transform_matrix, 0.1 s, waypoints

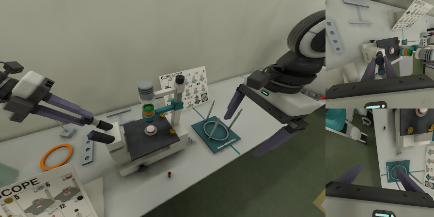R 370 -240 1076, 0 0 -100, 98 21 0, 126. L 400 286 1084, 26 -51 -82, 36 -73 58, 30. Base. Head 2 42. Camera 153 3 1364, 74 3 -67, 4 -100 0
right matrix: -0.212 0.977 0.004 0.370 0.977 0.212 -0.002 -0.240 -0.003 0.003 -1.000 1.076; gripper: 0.126
left matrix: 0.895 0.363 0.260 0.400 0.446 -0.733 -0.513 0.286 0.004 0.575 -0.818 1.084; gripper: 0.030
base: 0.000 0.000 0.000
head: 0.038 0.735

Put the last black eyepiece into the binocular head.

right matrix: -0.216 0.976 0.003 0.370 0.976 0.216 0.000 -0.240 0.000 0.003 -1.000 1.076
left matrix: 0.895 0.363 0.260 0.402 0.446 -0.733 -0.514 0.283 0.004 0.576 -0.818 1.078; gripper: 0.021
head: 0.030 0.735
